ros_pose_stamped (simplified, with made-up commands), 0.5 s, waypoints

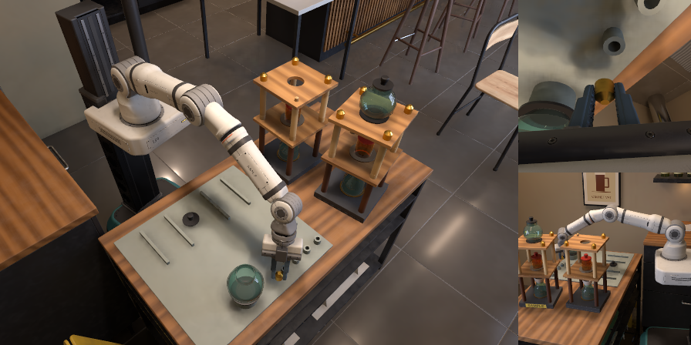R 827 -172 62, 20 -35 -91, 87 49 0, 23. Camera 1094 -644 1082, -40 55 -73, 79 61 2
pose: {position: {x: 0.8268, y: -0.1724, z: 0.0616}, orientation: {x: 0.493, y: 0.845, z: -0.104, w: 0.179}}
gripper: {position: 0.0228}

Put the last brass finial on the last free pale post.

pose: {position: {x: 0.7605, y: -0.0579, z: 0.2034}, orientation: {x: 0.492, y: 0.846, z: -0.104, w: 0.178}}
gripper: {position: 0.0000}
